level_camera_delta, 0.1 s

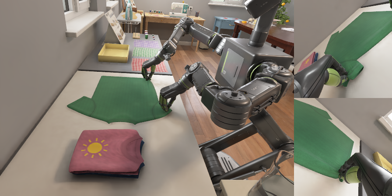R 39 479 1017, -3 100 0, -100 -3 -4, 0, tips 13 39 125, 21 51 126, 4 50 126, -13 47 121, -28 49 109. L 124 478 718, -3 100 0, 100 3 3, 0, tips 14 -37 125, 21 -50 126, 4 -48 126, -13 -47 122, -27 -49 109. Base. Camera 495, 4 52 85, 100 -7 0

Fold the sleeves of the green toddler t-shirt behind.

R500503501500500500500t505534484i499483492m501490495r500500500l500501500 L500503500500500500501t504466484i498517493m501509495r500500500l500500500 B500500500
